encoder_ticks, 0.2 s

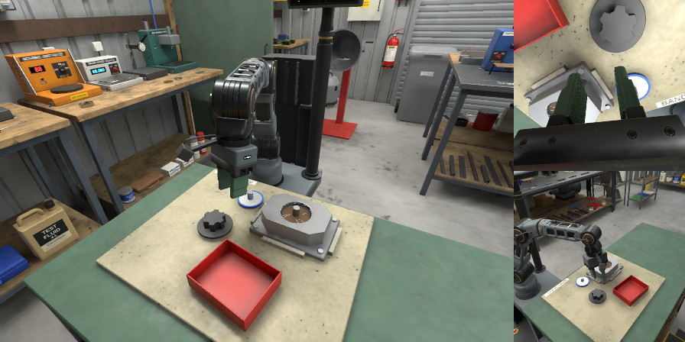R joints -22 16 74 -4 81 -138, 516 168 126, 16 -1 -99, -34 -94 -5, 36. Torso joints 291. Base. Camera 873 452 454, -72 -44 -54, -51 86 -3
1801,2229,2894,2005,2971,480,36,291,0,0,2048

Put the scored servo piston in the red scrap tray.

1756,2172,2974,1985,2889,446,36,292,0,0,2048
